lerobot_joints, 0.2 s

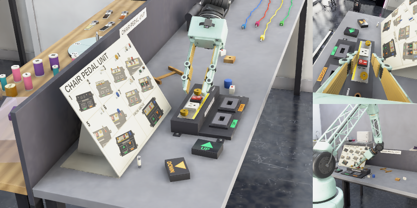R joints 3 44 114 69 53 25, 732 212 99, 0 75 -66, 100 3 4, 48. Torso joints 97. Camera 273 1690 864, 33 -82 -47, -94 -35 -6
{"j1.pos": 3.4, "j2.pos": 44.1, "j3.pos": 113.8, "j4.pos": 69.0, "j5.pos": 53.5, "j6.pos": 25.0, "grip.pos": 27, "t1.pos": 97.3}

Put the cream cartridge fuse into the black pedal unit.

{"j1.pos": -2.8, "j2.pos": 41.4, "j3.pos": 112.0, "j4.pos": 65.1, "j5.pos": 47.6, "j6.pos": 21.2, "grip.pos": 27, "t1.pos": 97.4}
